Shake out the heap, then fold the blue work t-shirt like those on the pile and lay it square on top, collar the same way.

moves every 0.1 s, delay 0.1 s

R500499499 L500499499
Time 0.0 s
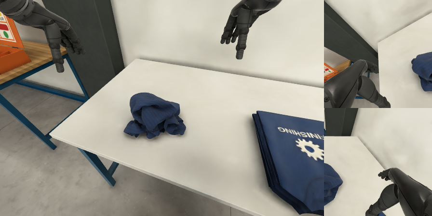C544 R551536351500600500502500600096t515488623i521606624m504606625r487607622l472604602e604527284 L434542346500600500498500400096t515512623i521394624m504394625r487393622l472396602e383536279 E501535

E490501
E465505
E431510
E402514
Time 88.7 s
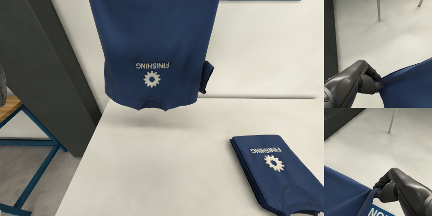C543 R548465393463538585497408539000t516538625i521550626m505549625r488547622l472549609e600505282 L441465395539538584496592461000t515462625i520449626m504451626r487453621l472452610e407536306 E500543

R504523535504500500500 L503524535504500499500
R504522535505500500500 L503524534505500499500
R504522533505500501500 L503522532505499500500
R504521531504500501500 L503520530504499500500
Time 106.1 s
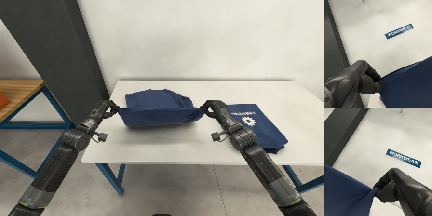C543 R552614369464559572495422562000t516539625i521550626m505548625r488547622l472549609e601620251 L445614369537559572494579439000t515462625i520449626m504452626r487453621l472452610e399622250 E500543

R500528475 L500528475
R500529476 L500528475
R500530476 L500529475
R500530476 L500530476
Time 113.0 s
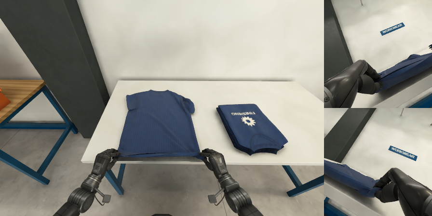C543 R551660334465557575494419559000t516539625i521550626m505548625r488547622l472549609e591625216 L445660335536557574494581441000t515462625i520449626m504452625r487453621l472452610e401622219 E500543

R501516485507504498500 L500516486508495502500
R501511490505503499500 L501512490506496502500
R501505496 L501508494504497502500
L500504497
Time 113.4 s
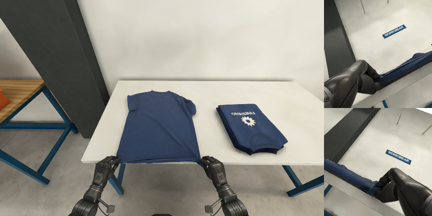C543 R552666328470550581495414551000t516539625i521550626m505548625r488547622l472549609e586627213 L444666330530550581495586449000t515462625i520449626m504452625r487453621l472452610e407625216 E500543

hold
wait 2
L500500501
Rt502526488i498485493m500496497r499504500l500503500 Lt503472488i499515494m500504497r500497501l499497500
Rt500506496i500502499m499510500r499510500l498513501 Lt501492495i501496500m499490500r499489501l498489501
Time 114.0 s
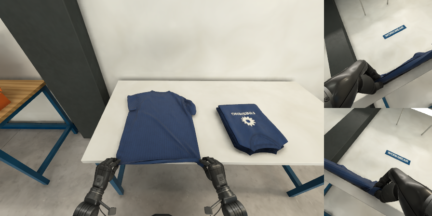C543 R552666328470550581495414551000t516539625i521550626m505548625r488547622l472549609e586627213 L444667329528549583494587451000t515462625i520449626m504452625r487453621l472452610e408625216 E500543

Rt499485500i500519500m499519501r499524501l499525501 Lt500513499i502484501m500482500r499479501l499477501
Rt498478501i499521500m500521501r499524500l500520500 Lt500520500i503482500m500479501r500477501l501478500
Rt499476501i498517499m500514500r501516499 Lt499522501i502479498m501486500r501487499
Rt499482499i498510499m500510499r501507499l502507499 Lt500511500i501487498m500490500r501491499l502493499
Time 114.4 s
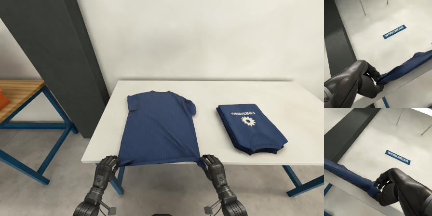C543 R552666328470550581495414551022t516529624i522566626m504566625r486568623l471571611e586627213 L444667329528549583494587451020t515471624i520437627m504435625r487433623l471431611e408625216 E500543

Rt500488499i499504500m500505500r501503500 Lt500503500i500494500l501495499
Rt500495499
R500500501t500504500
Rt500507501 Li500501500
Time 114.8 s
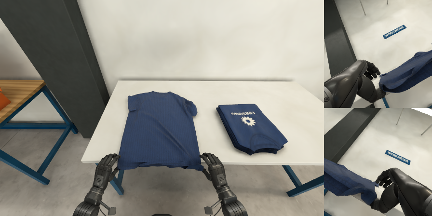C543 R552666328470550581495414551049t515511624i521575625m504575625r487575622l473577610e586627213 L444667329528549583494587451042t515482625i521424626m504425625r488424622l473422609e408625216 E500543

hold
hold
hold
hold
